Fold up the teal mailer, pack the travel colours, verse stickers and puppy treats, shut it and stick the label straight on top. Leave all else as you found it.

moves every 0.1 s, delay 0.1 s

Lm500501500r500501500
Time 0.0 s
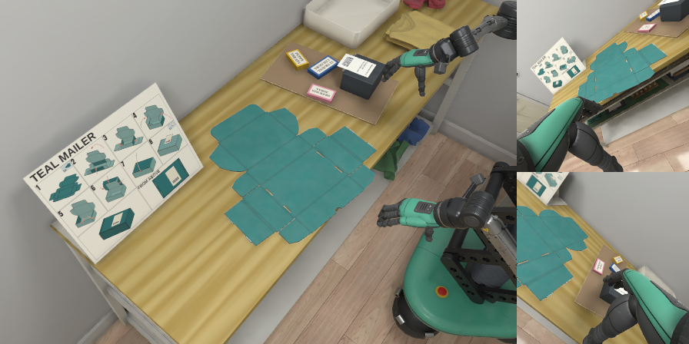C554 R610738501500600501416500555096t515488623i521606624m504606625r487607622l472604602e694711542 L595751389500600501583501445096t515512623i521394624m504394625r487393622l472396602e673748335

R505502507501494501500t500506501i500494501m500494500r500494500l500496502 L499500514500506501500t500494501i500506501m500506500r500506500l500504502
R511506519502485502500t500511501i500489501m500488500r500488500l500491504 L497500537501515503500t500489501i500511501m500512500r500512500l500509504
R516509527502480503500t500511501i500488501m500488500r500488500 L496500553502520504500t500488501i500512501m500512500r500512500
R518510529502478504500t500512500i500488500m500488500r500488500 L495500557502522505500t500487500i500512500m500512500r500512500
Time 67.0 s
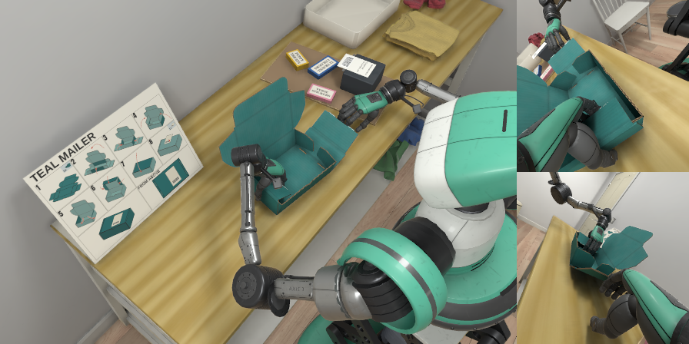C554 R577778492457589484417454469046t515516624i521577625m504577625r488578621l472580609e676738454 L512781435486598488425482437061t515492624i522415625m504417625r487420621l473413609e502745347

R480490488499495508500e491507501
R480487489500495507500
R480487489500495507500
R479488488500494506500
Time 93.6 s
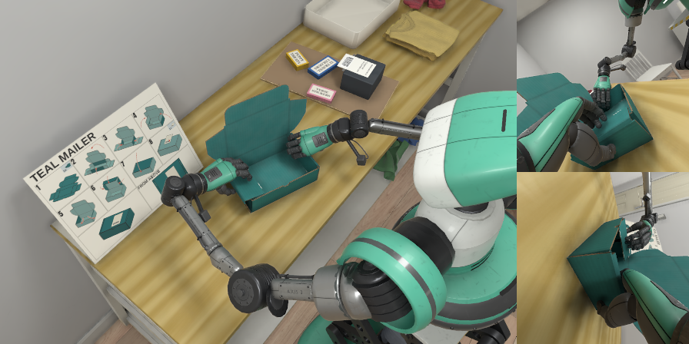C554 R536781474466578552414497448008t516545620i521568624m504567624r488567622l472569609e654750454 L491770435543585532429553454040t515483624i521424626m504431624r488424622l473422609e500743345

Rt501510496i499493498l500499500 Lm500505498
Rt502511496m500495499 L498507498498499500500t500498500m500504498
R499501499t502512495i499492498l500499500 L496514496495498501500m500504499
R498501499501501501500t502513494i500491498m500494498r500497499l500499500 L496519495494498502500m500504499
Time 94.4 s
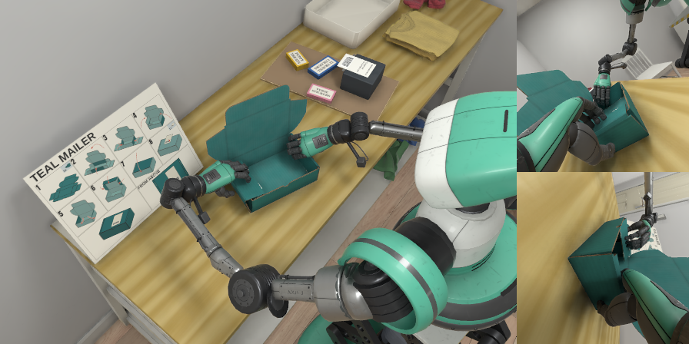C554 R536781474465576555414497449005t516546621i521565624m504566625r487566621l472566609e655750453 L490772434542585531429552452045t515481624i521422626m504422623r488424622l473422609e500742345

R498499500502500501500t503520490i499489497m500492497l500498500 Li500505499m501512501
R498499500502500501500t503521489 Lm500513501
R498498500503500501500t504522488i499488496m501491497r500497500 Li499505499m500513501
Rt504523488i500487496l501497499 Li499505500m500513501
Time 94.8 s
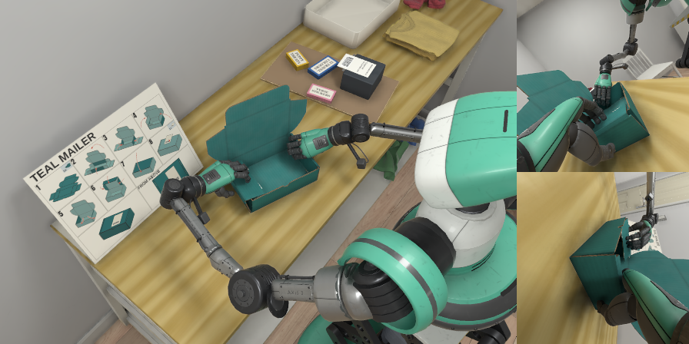C554 R536781474465574557414498449004t516546621i520565625m504565625r487566621l472566609e655751453 L490771434542585531429552452044t515482624i521423625m504422625r488424622l473422609e500742345

Rt504524486i500486495m500490496 Lm500514501
Rt504526486m500490496r501496499 Li500505500
Rt504527485i499485495r501495499l500499500 Lm501514500
Rt504527484m500489496 Lm501514499
R497499500501500501500 Lm501515499
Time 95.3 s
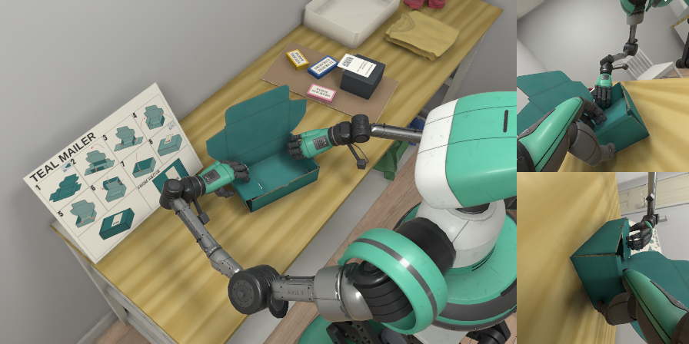C554 R536781474464574557414499449003t516546621i521564625m504565625r488565622l472566609e655751453 L490771434542585531430553452043t515482624i521424625m504422626r488424622l473422609e500743345

L500517499494500502500m500515499
R498498500502501502500
Lm500516498
hold
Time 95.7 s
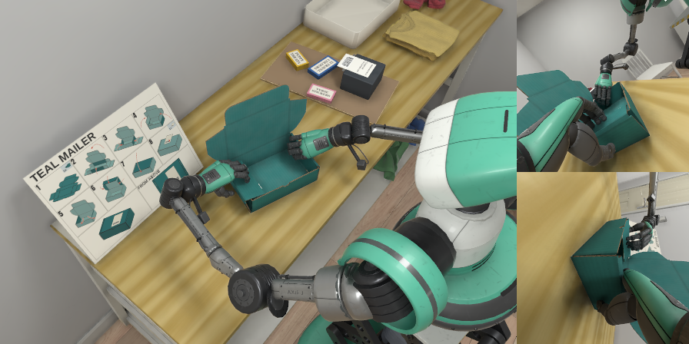C554 R536781474464572559414499449003t516546621i521564625m504565626r488565622l472566609e656751452 L490771434542585531429552452043t515482624i521425625m504422626r488424622l473422609e500742345

R498499500500500501500 Lm500517498
hold
hold
R498498500 Lm500517497
hold
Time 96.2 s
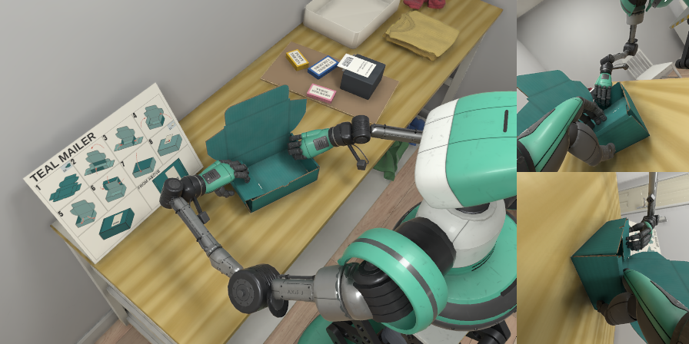C554 R536781474464573558414499449003t516546621i521564625m504565626r488565622l472566609e655751453 L490771434542585531429552452043t515482624i521425625m504423626r488424622l473422609e500742345

Lm500518497
hold
hold
R497503501504500502500
R497507501507500502500t504528483m501489494l501498500
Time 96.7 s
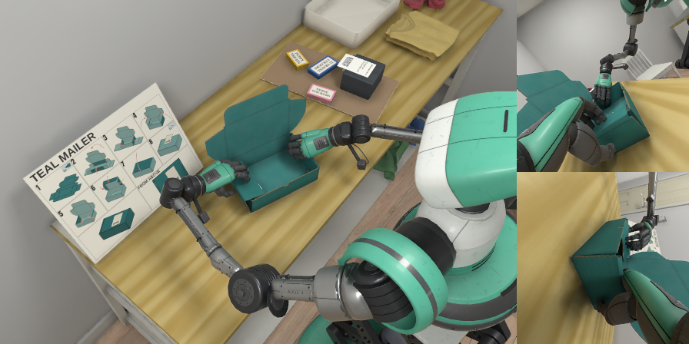C554 R536780474464572559414499449003t516546621i521564625m504564626r488565622l472566609e656751452 L490771434542585531429552452042t515482624i521426625m504423625r488424622l473422609e500742345

R497507500508500502500 L499517498m500518497
R498508500509500501500
R498510500509500501500 Li500502500
R498512500508500501500i499486495r500496499l500498500 Lm501519496
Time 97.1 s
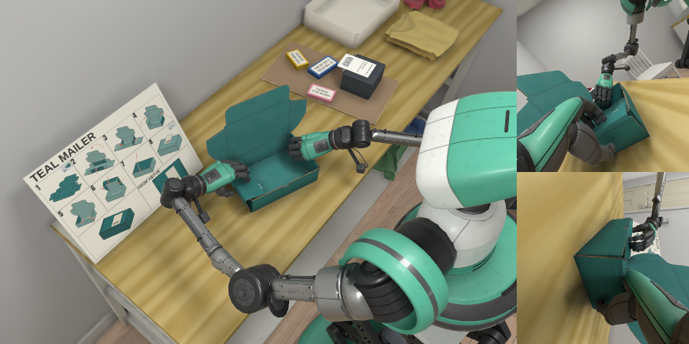C554 R536781474464567565414503449003t518545622i521564624m504564625r488564622l473564609e655753451 L490771434542586531429552452042t515482624i521426625m503423626r488424622l473422609e500742345

R498512500507499502500t502527484i499485494m500491496r500495498 Li501502500
hold
hold
R499512501 Lm501519496
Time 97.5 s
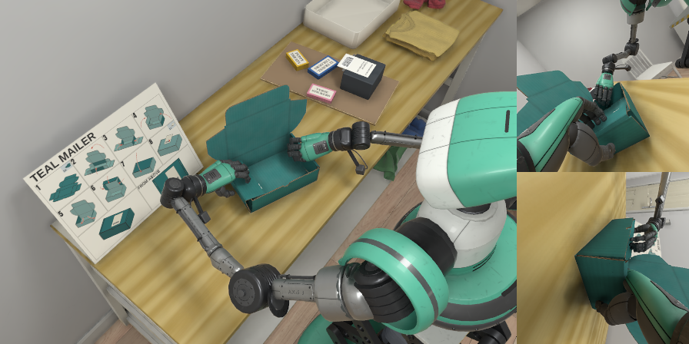C554 R535781473464566566414504449004t518544622i521563624m504563625r488563621l473563609e655753451 L490771434542585531429552452042t515482624i521425625m504423625r488424622l473422609e500742345

Rt502526486i499487496m500492497r500497499
Rt501520490i499491497m500494498 Lm501520496
Rt500516493i500493498m500495499r500498500 Li500501500
R499514501508499501500t500513494i500494498m500496498
R499515501509499501500t499511495i500496498m500497498
R499517501509499501500t499510496i499497499
R499518502508499501500t499510496m500498499l499501500 Lm501521495
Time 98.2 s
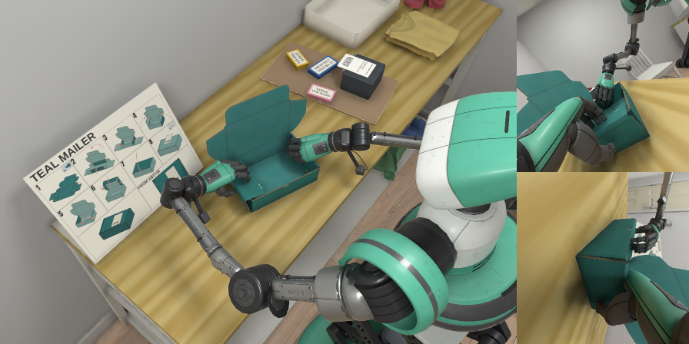C554 R535781473464564568414506449005t518543622i521563624m504562624r488562621l473562609e655753450 L490771434542586531429552452043t515482624i521425625m504423626r488424622l473422609e500742345

Rt499509497i500498500
Rt499509497m500499500
Rt499508497
R500517502
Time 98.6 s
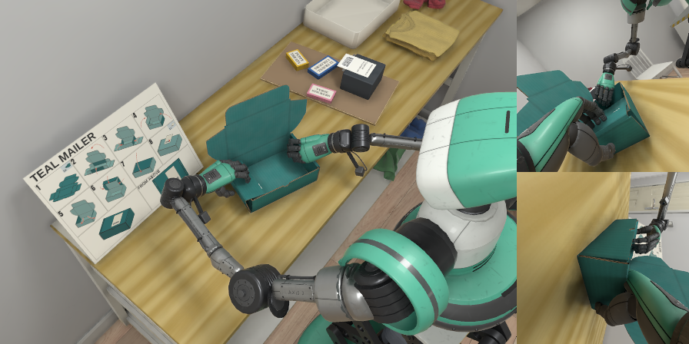C554 R535781473464563569414506449006t517542623i521563624m504562624r488561621l472563609e655754450 L490771434542586531429552452043t515482624i521425625m504423626r488424622l473422609e500742345

Ri500499500 Lm501522494
hold
hold
Ri500499499
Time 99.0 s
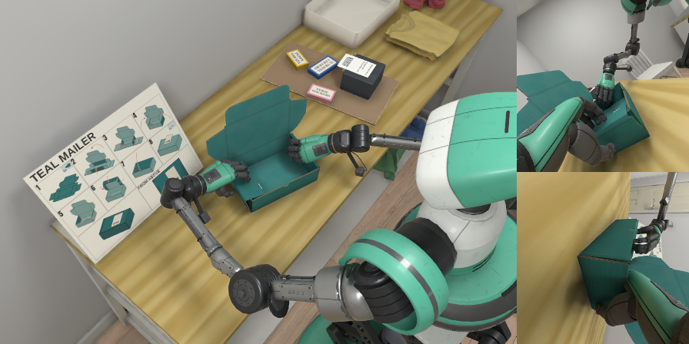C554 R535781473464563569414506449006t517542623i521563625m504562624r488561621l472563609e655754450 L490771434542586531429552452042t515482624i521425625m504424625r488424622l473422609e500742345

R500516502 L498516498496500501500t500502500i500498500m501520495r500498500l500498500
R500513502503500501500t499508497 L498512500498501501500
R500510502501500502500 L497508502500501501500i500497500m501519495
R500506503499499503500 L497504503502502501500
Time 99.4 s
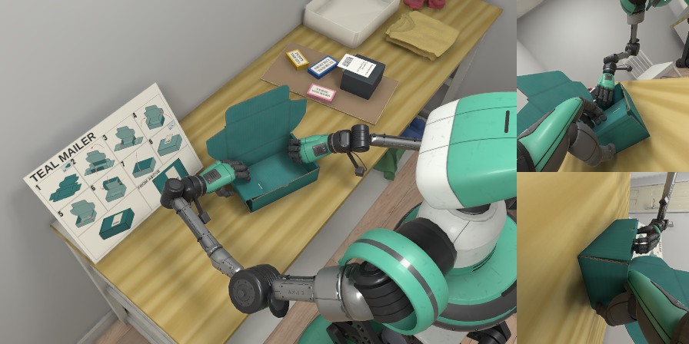C554 R535781473464564568414505450006t516542623i521563624m504562624r488561621l472563609e655754450 L490771434542585532429553454044t515483624i521424625m504425625r488423622l473421609e500743346

R500504503499499503500 L497501504504500502500i500499500
R500504502 L498502506506497503500m500515496
Rl500499500 L500505506508494504500m499510497
L502507507509492504500m499506498
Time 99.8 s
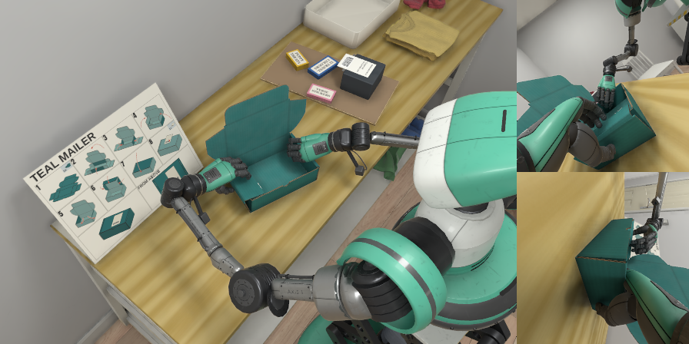C554 R535781473463565566414502449006t516542623i521563624m504563625r488562622l472563609e656753450 L490770437540582540428555458041t515484624i521422625m505434623r488422622l473421609e501745344

L503507507508493503500m499502499
L502506505504495502500m500499500
Lt500496500m500497501
R501504501 L500504502t500495500m500495502
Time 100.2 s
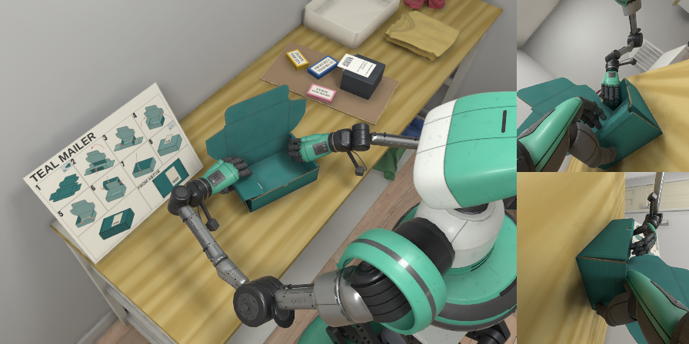C554 R535781473462565566414502449006t516542623i521563624m504563625r488562622l472563609e656753450 L491771439533580551429557457044t515487624i521422625m504434623r488422622l473421609e503748340

Lt500495500m499494502
Lm499494502
Lt499496500m500495501
Lm500495501
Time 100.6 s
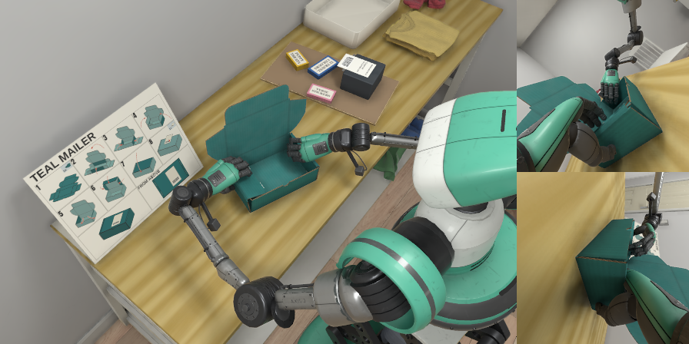C554 R535781473463565566414502449006t516542623i521563624m504563625r488562622l472563609e656753450 L491772439533580551430556457044t515484624i521422625m504426625r488422622l473421609e503748340

hold
Li500501500
L501501502499500503500t500499500i499500500m500506500r500505500l500503500
L502503504498498512500l500504500
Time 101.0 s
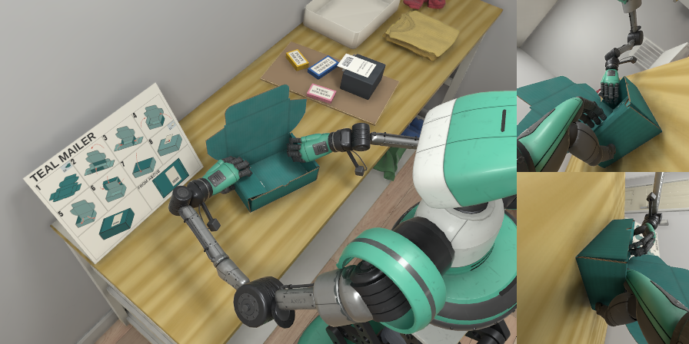C554 R535781473462565566414502449006t516542623i521563624m504563625r488562622l472563609e656753450 L491772439532580550429555457045t515483625i521422625m504424626r488424622l473421609e503748340

L502505506497497519500m500506500r500505500l500504500
R501504501 L502506507496497522500t500491499i500504500m500501499r500503500l500504500
L502508507496497522500e495495490
L500510506497497522500t500491499i501505500m500501500r500502500l500503500
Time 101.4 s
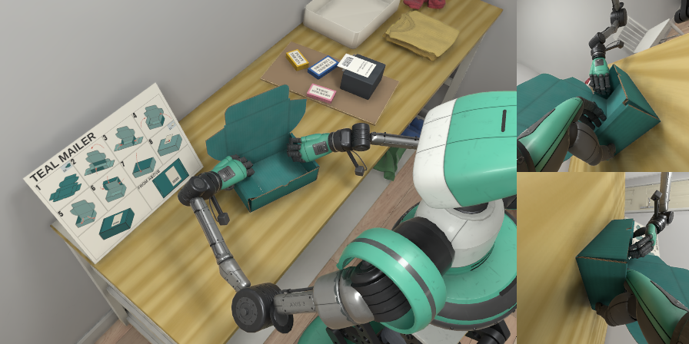C554 R535781473463565566414502449006t516541623i521563624m504563625r488562622l472563609e656753450 L491775442503588547418529451038t515479624i520424625m504428625r488429622l473427609e502747335

L499512505499498522500t500492499i500505500m500503500r500503500l500503500
L499513505502499522500t500493499i500506499m500504500r500503500l500503500
L498512503504499519500t500492499i500506499m500504499r500503500l500503500
L497508501504499511500t500491498i500506499m500504499r500503500l500503500
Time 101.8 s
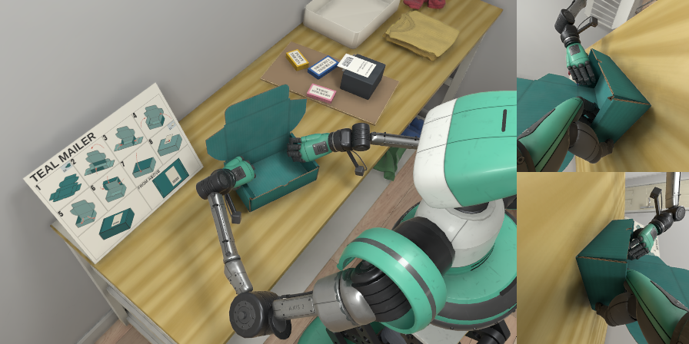C554 R535781473463565566414502449006t516541623i521563624m504563625r488562622l472563609e656753450 L489779444474584548414503449027t515473624i521430625m504432625r488432622l472430609e502747331

L496505500504499504500t501491498i500505499m500504499r500503500l500503500
L496504500504500501500t501491498i500505499m500504500r500503500l500503500
R501504501500499501500 L496503500504500501500t501492498i500506499m500504499l500503500
L496503500503500501500t501492498i500506499m500504499r500502500
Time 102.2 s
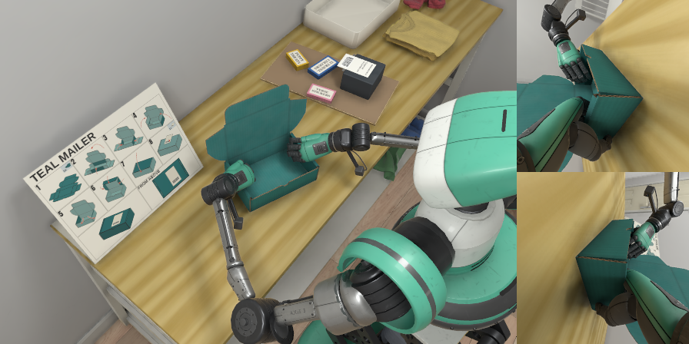C554 R535781473462565566414502449006t516541623i521563624m504563625r488562622l472563609e656753450 L487780444470580553414502448015t516466622i521435624m504436624r488436622l472434609e503748328

L497503500503500501500t501492498i500506499m500505499r500502500l500502500
L498502500503500501500t501492498i500505499m501505499r500502500l500502500
L500501500502500501500t501492498i500505499m501505499r500502500l500502500
L500500501502500502500t501491498i500505499m500505499r500503500l500503500
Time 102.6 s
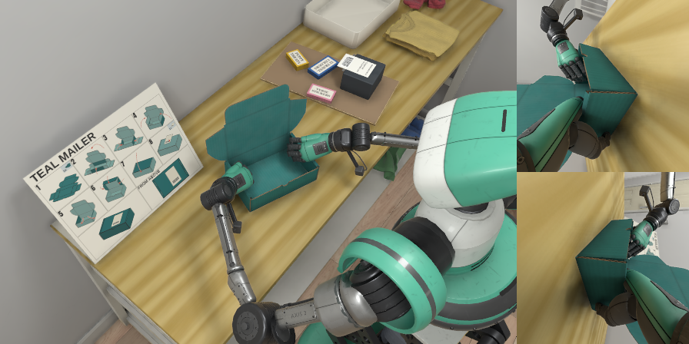C554 R535781474462565566414501450006t516541623i521563624m504563625r488562622l472563609e656753450 L487781443469577556414503448006t516461621i521440623m504440624r488438622l472437609e503749327

Lt501490497i499505499m500505499
L500500501501500502500t501488496i499506498m500506498r500503500l500502500
L500500501502500502500t501486495i499507498m500507497r500504498l500502500
L500500501t502485495i500508498m500508497r500505498
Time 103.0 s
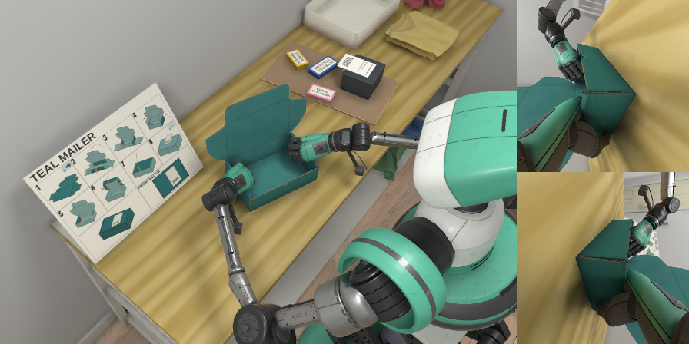C554 R535781474462565566414501450006t516541623i521563624m504562625r488562622l472563609e656753450 L487781444467575558414502449005t516461622i520442623m504441624r488440622l472439609e504750326

L500499501502500501500t502484494l501502500
Lt502482493i500509497m501509497l501502500
Lt502480492i500510497l501503499
R501504500501499500500 Lt502479491i499510496m500510496
Lt502477490i499511496r501504498l500502499
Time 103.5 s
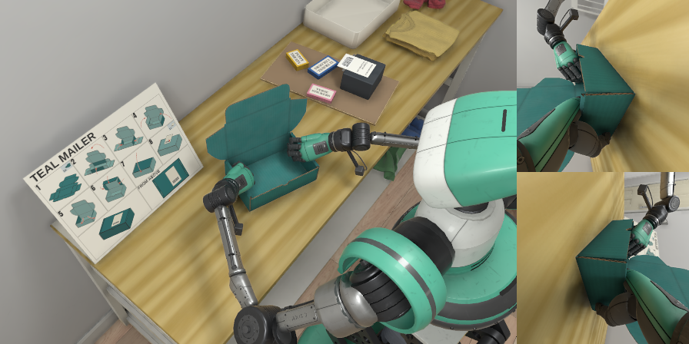C554 R535781474463565566414502450006t516541623i521563624m504562625r488562621l472563609e656753450 L487780444466574559414502449004t516461622i521443624m504442625r487441622l472441609e504750325

L499501501500499500500t503476490m500511495
Lt503475489i500512496
L499500500t503474488i500512495m501512494
L499501500503500500500
Rr500498499 L499503501507500499500t503472487i499514494
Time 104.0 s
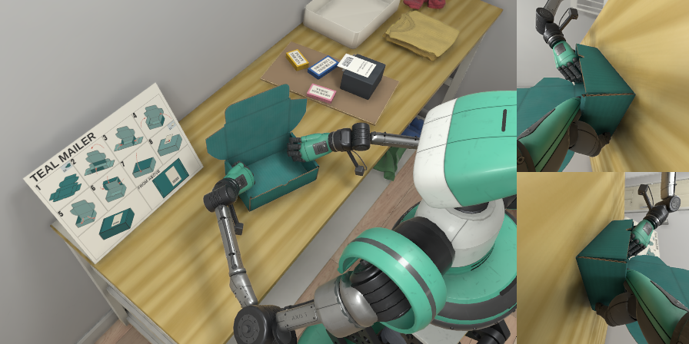C554 R535781474463565566414502450006t516541623i521563624m504562625r488562621l472563609e656753450 L487780444466574559414501449004t515461623i521443624m503442625r488441621l472441609e504750325

L499505501510499498500
L499506500511499498500t504470485m502513493
Rr500499500 L498509500510499500500
Rt501508497 L498512500509500502500
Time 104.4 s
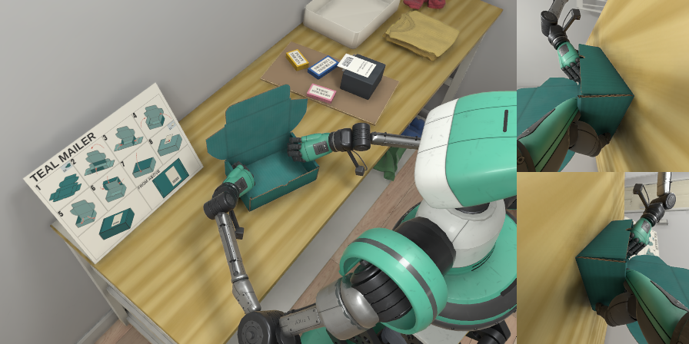C554 R535780473462564567414502450006t515541623i521563624m504562625r487562621l472563609e656753450 L487780444467568565415509448004t516462623i521444624m504443625r488441621l472440609e506752322

L498513500508501503500t504467482i499514493m500510495
hold
Rt502508497r500498499
Rm500498499
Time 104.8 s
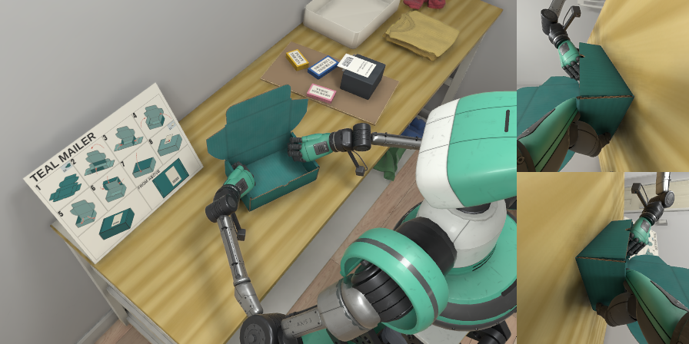C554 R535780473462564567414502450006t515542623i521563624m504563625r487562622l472563609e656753450 L487780444465567566416508447004t516462623i522444624m504442625r488440621l472439609e506752322

hold
Lt503473487i499511495m500509496r500504499
Lt502478491i499508497m500508497r500503499
L499514500508501501500t501482493i499506498m500507497l500503499
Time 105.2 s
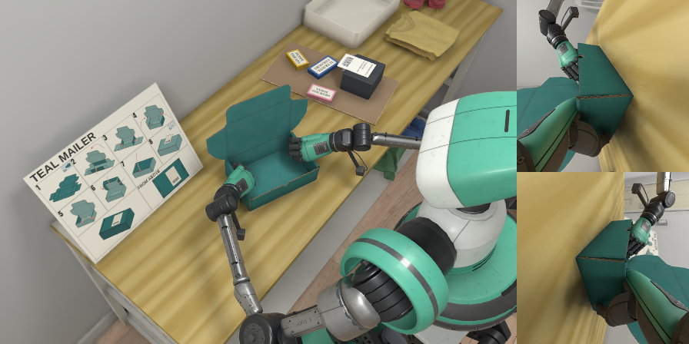C554 R535780473462564567414502450006t515542623i521563624m504562624r487562621l472563609e656753450 L487780444464567566416507447004t516461623i522443624m504442625r488440622l472439609e506752322

L499516500509501502500t501485494i499505498m500506497r500503499
L499518500509502503500t501487495i499504498l500502500
L499520500508502503500t500488496i499504499m501505498r500502499
L499521499508501502500t499489496i499504499
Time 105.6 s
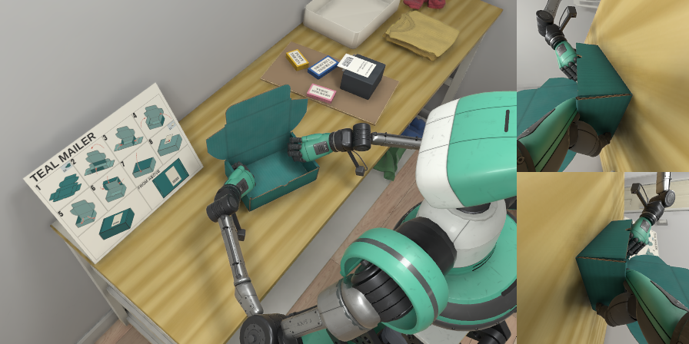C554 R535781473462565567414502450006t516542623i521563624m504562624r487562621l472563609e656753450 L487780444462564567415505447005t518462623i521442624m504441626r488440622l473440609e506752322

Li500503499l499502499
Lt498490497m500505498
Lt498491497
Ll500501500
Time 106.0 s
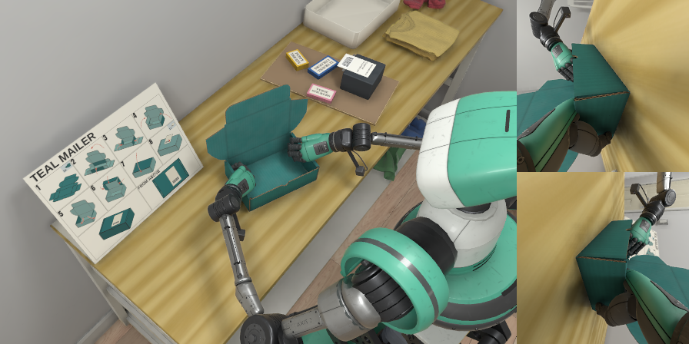C554 R535781473463565566414502450006t516542623i521563624m504563624r487562621l472563609e656753450 L486780444460563567415502448005t518462623i521442624m505441626r488440621l473440609e506752322

Rt501505498i500499500m500499499r500499500 L500519499506501497500t499495498i500502499m500503498r500501500
R499504501499500500500t500501500i500499500m500499500r500499500 L501514499503501498500t500499500i500501500m500501500r500501500l500501500
R499502501498501500500t500499500i500501500m500501500r500501500l500501500 L501509500501502498500t500501500i500499500m500499500r500499500l500499500
R499501500498501500500t500499500i500502500m500502500r500502500l500502500 L500503502500503501500t501501500i500498500m500499500r500498500l500498500
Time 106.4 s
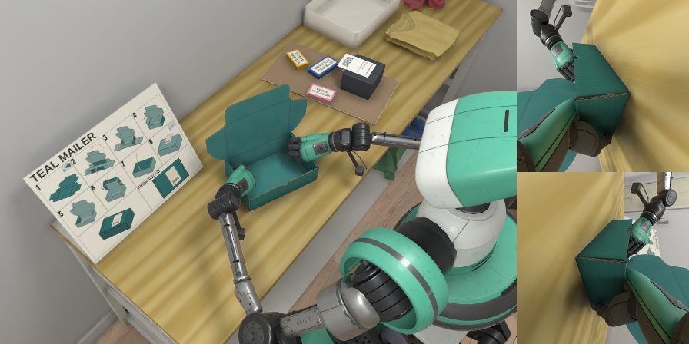C554 R535781473464566565413501451008t516540623i521563624m504563624r487562621l472563609e656754450 L487781444463568564415503448008t517463623i522441625m504440626r488440622l473440609e506752323

R500500499498500500500t500498500i500503500m500503500r500503500l500503500 L500498502498503502500t501502500i500497500m500498500r500497500l500497500
R500498499496500499500t500498500i500503500m500503500r500503500l500503500 L501496501497502500500t501502500i500497500m500497500r500497500l500497500
R500497499495500497500t500488500i500509500m500507500r500507500l500510500 L501495500497501498500t499509500i500492500m500491499r500493500l500492500
R500496498494500496500t500484501i500511501m500508501r500509500l500510500 L501495498496500497500t498513501i500488501m500488500r500490500l500487500
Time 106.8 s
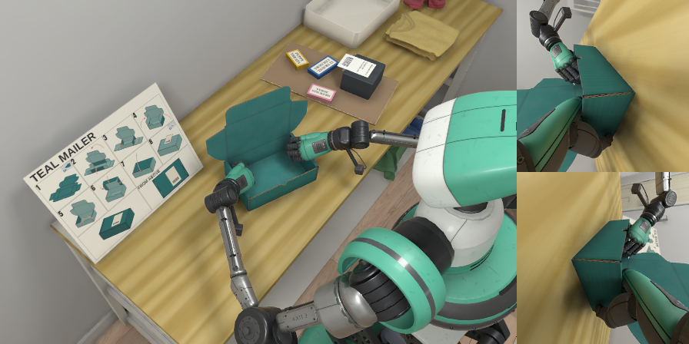C554 R535780473466571562413500451017t516535623i521568624m504567624r487567621l472568609e655753451 L487779444465571560414500450016t518467624i522436624m504436626r488435622l473435609e504750325

R500496498494500496500t500486501i500508501l500508500 L501495498495500497500i500491501m500491500r500491500l500490500
R500496498494500497500i500502501 L501496498494500497500t498507501l500494500
R500497498495500497500t500496500i500498500 L501496499495500497500t499503500
R500498499i500497500
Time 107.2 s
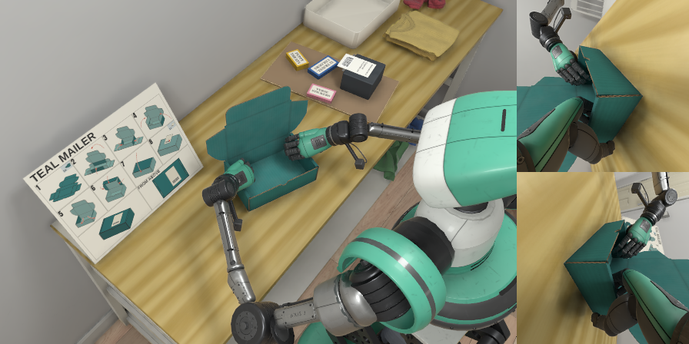C554 R535779472469577556413500451037t515522624i521575625m504573625r487574621l472576609e652751453 L487778443468577555414500450036t515479625i522427625m504427626r488426622l473425609e502748328

R500499500499500500500
hold
hold
R501501500
hold
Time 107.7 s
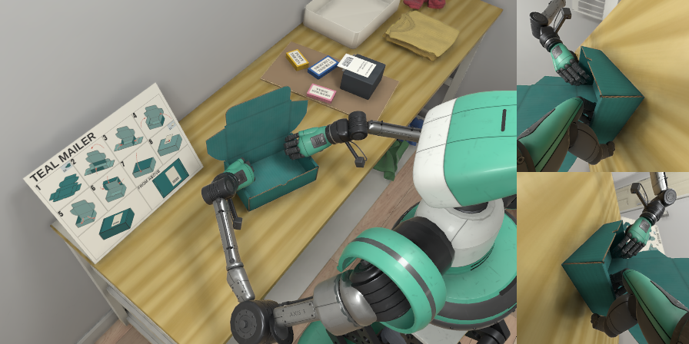C554 R535778472469578555413500451038t515521624i521573625m504573625r487574621l472576609e652751453 L487778443468578554414500450037t515479624i522427625m504427626r488426622l473424609e502748328

L501501500
hold
hold
hold
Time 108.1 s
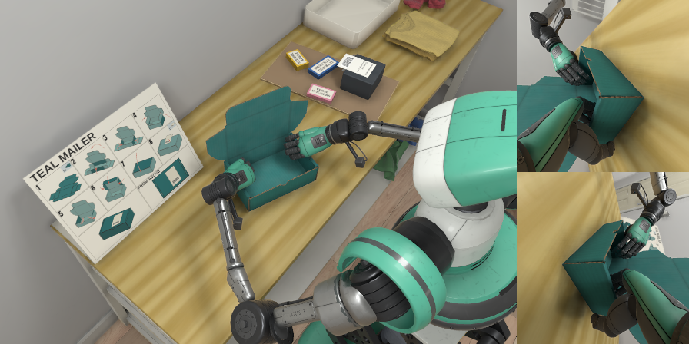C554 R535779472469578555413500451038t515521624i521573625m504573625r487574621l472576609e653751453 L487778443468578554414500450037t515479624i522427625m504427626r488426622l473424609e502748328

R502479495489500493500t500495500i500505500m500505500r500505500l500505500 L502482497491501495500
R507460490479500488500t500489500i500511500m500510500r500510500l500510500 L504465492483501490500
R520454493481500489500t500485500i500515500m500515500r500515500l500514499 L503458487481499488500
R535462500488501492500t500484500i500515500m500515500r500515500l500513497 L502463480483497487500
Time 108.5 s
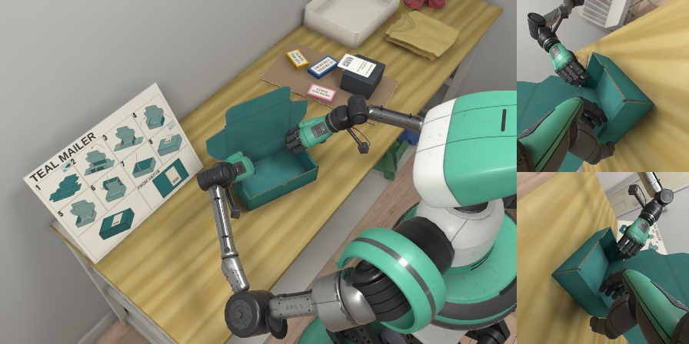C554 R539766469479590537413500451058t515511624i521584625m504583626r487584622l472587609e649746459 L489767440478590538413500450037t515479624i522427625m504427626r488426622l473424609e498742334

R546472508497502498500 L498471471489493488500
R551482514504503502500 L494480463494488490500
R549489523506504503500e556480493 L492488458498486492500
R543492532505506503500 L490491457500485493500e499492450
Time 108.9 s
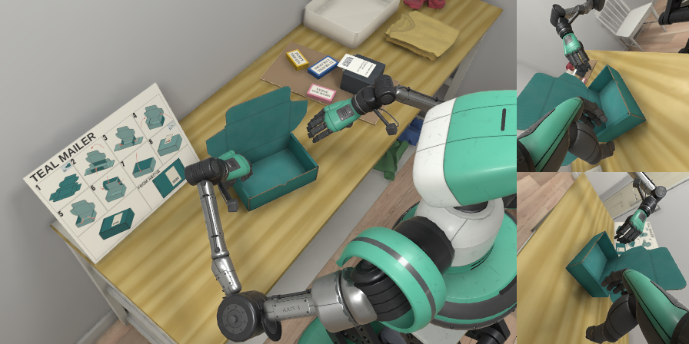C554 R559757475480590540411500455078t515500624i521593625m504593625r487594622l473591608e668737459 L487758424488596526423507437037t515479624i522427625m504427626r488426622l473424609e495738323

R531495543502509501500 L489494457500484493500e502487447
R522496552499511500500 L489494457501484493500
R517497556498511499500 L489494457501485493500
R516498556498512499500 L490494458500485493500
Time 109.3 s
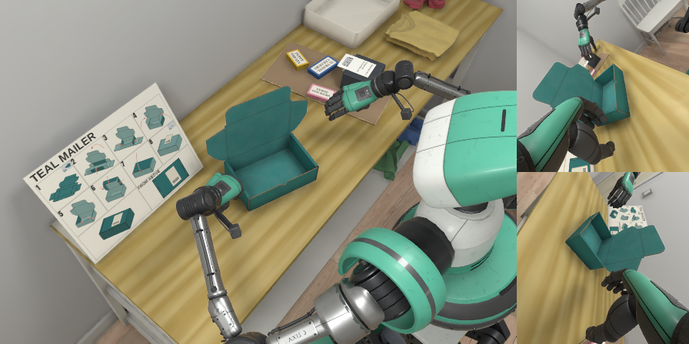C554 R571756497485589542405499469078t515500624i521593625m504593625r487594622l473591608e676731458 L483755405492596525441516421037t515479624i522427625m504427626r488426622l473424609e498731300

R515498553498511499500 L491494461500486494500e515479457
R514498550498511499500 L493494463501487494500e522499467
R514498551499511499500 L492495461501486493500e528517474
R515498554499511499500 L490496458500485493500
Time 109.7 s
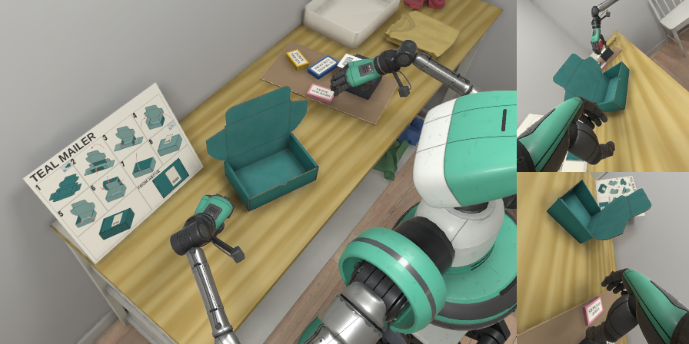C554 R578755519493591541401499485078t515500624i521593625m504593625r487594622l473591608e671731461 L479752389496597526461522411037t515479624i522427625m504427626r488426622l473424609e507729284

R516497557499512500500 L489496456500485493500
R516496557499512500500 L489495455500484493500
R516497557499512499500 L490495455500484493500
R516496556499512499500 L490496456500485493500
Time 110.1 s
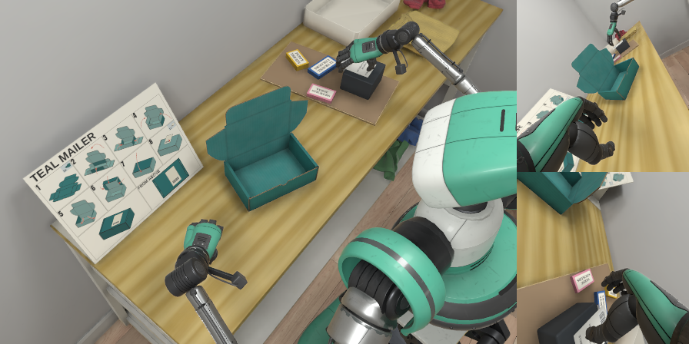C554 R585755543500593538400500502078t515500624i521593625m504593625r487594622l473591608e661730466 L475750370499596527485526405037t515479624i522427625m504427626r488426622l473424609e521739278

R511498539499509500500 L492498468499489495500
R504499517 L496500486499495497500
hold
R500499500
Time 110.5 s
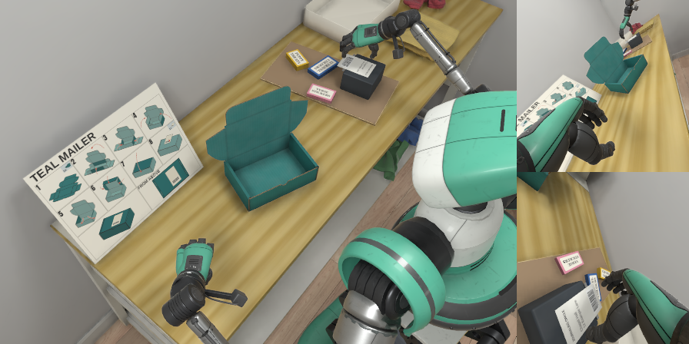C554 R588754553503593536400500510078t515500624i521593625m504593625r487594622l473591608e655727468 L473749362501596527496527404037t515479624i522427625m504427626r488426622l473424609e526741276

hold
hold
hold
R501499500
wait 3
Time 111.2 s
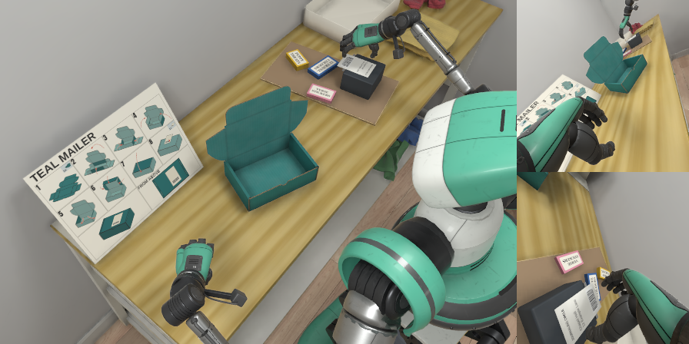C554 R588754553503593537400500510078t515500624i521593625m504593625r487594622l473591608e655727468 L473749362501597526496526404037t515479624i522427625m504427626r488426622l473424609e526741277

B500497503
B499491509
B499482516
B499474524
B499466531
